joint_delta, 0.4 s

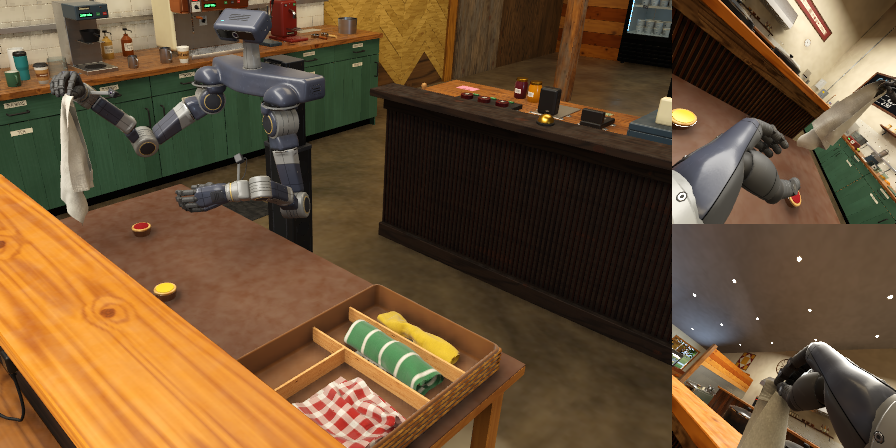R joints 24 65 -24 75 104 -41 -50, 653 -94 506, 60 76 -24, 15 19 97, 0, tips 14 47 121, 22 52 125, 3 54 125, -13 48 122, -28 50 109. L joints 81 12 -50 112 83 -76 27, 450 186 220, 17 -97 -17, -99 -17 0, 46, tips 15 -16 125, 21 -78 126, 4 -77 126, -13 -78 122, -27 -80 110. Torso joints 593. Base. Camera 1336 1753 964, -63 -64 -44, -71 70 0

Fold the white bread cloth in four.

R500500499501498501502500t504519491i498487494m501491496r500500500l500500500 L501500501499502499499501t500500500i500500500m500500500r500500500l500500500 B499503500
